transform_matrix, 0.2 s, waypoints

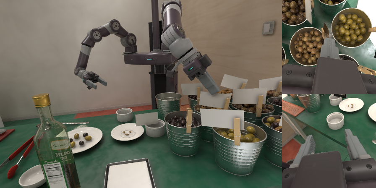R 467 -100 168, 2 94 -34, 100 -3 -1, 68. L 511 573 223, -19 57 -80, 98 11 -15, 0. Camera 1052 690 376, -75 -60 -29, -61 79 -7
right matrix: 0.022 1.000 0.022 0.467 0.340 -0.028 0.940 -0.100 0.940 -0.013 -0.341 0.168; gripper: 0.068
left matrix: 0.000 0.982 -0.187 0.511 0.815 0.108 0.570 0.573 0.580 -0.153 -0.800 0.223; gripper: 0.000

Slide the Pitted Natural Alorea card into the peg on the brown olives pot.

right matrix: 0.021 1.000 0.023 0.467 0.340 -0.029 0.940 -0.100 0.940 -0.012 -0.340 0.168
left matrix: 0.006 0.981 -0.195 0.511 0.814 0.108 0.570 0.572 0.581 -0.162 -0.798 0.220
